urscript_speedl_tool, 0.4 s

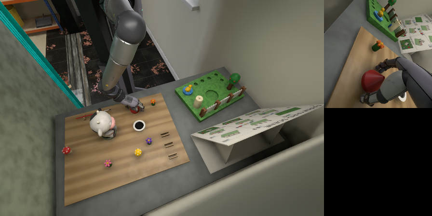R -140 678 428, 0 100 0, 99 0 -14, 65, tips 13 1 104, 20 78 105, 5 78 105, -8 34 55. Base. Camera 702, 1 84 54, 100 -1 0

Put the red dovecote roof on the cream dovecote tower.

speedl(in_tool([0.000, 0.000, 0.000, 0.00, 0.00, 0.00]), a=5)
rq_move(87)
set_thumb([0.000, 0.017, 0.000])
set_index([0.000, -0.013, 0.000])
set_middle([0.000, -0.013, 0.000])
set_ring([0.000, 0.000, 0.000])
set_base([0.000, 0.000, 0.000])
